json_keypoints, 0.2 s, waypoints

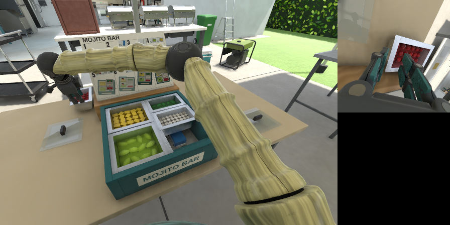R 800 370 93, 45 13 -88, 85 25 47, 33. Base. Head -8 39. Camera 135 -12 481, 77 -11 -63, -14 -99 0
{"arm": {"points": [746.0, 354.4, 198.7, 777.1, 363.2, 80.1, 822.3, 376.3, 104.9]}, "base": [0.0, 0.0, 0.000], "head": [-0.139, 0.681]}

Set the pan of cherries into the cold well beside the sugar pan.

{"arm": {"points": [747.3, 355.3, 193.5, 778.4, 364.0, 74.9, 823.7, 377.1, 99.7]}, "head": [-0.137, 0.681]}
